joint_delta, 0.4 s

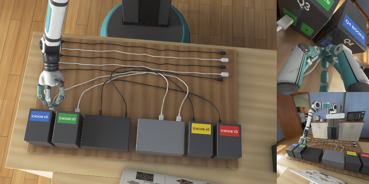R joints 39 78 75 -60 -35 135, 709 -357 63, 80 0 -60, -17 -96 -22, 14, tips 0 -16 144, 12 -4 143, 6 9 142, -6 17 145, -15 -11 145. Torso joints 852. Base. Camera 1075 31 1412, -31 -2 -95, -7 100 0

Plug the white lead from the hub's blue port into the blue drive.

R496508484500502506499t500497501i504499502m502503502r497495500l500505499 B500500500
